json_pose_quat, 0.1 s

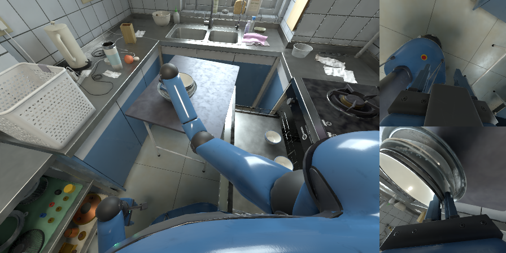R 765 -68 451, 63 1 -78, -61 62 -49, 14. L 231 222 196, 2 0 -100, 97 -26 2, 60. Base. Head -15 53. Camera 103 -19 947, 58 -16 -80, -26 -97 0
{"right": {"position": [0.765, -0.068, 0.451], "rotation": [0.300, -0.412, 0.849, -0.142], "gripper": 0.014}, "left": {"position": [0.231, 0.222, 0.196], "rotation": [0.006, 0.792, 0.610, 0.007], "gripper": 0.060}, "base": [0.000, 0.000, 0.000], "head": [-0.261, 0.925]}

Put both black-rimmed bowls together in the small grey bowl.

{"right": {"position": [0.764, -0.068, 0.455], "rotation": [0.303, -0.413, 0.845, -0.152], "gripper": 0.029}, "left": {"position": [0.230, 0.222, 0.197]}}
